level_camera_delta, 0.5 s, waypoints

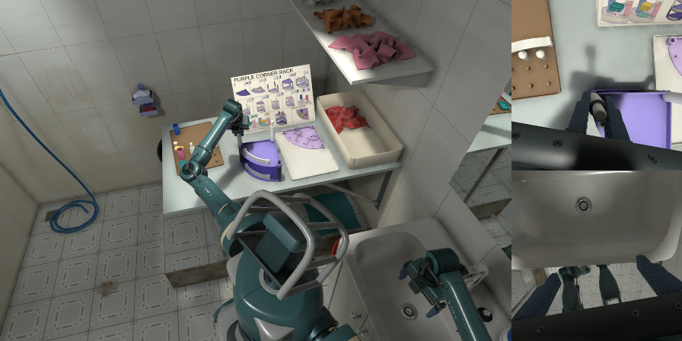R 417 983 375, 0 100 0, 36 0 -93, 110. L -134 975 1121, 2 94 35, 100 0 -7, 20. Base. Camera 1165, -4 74 67, 100 6 0

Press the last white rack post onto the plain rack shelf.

R500500500 L500502499500500499511 B500500500
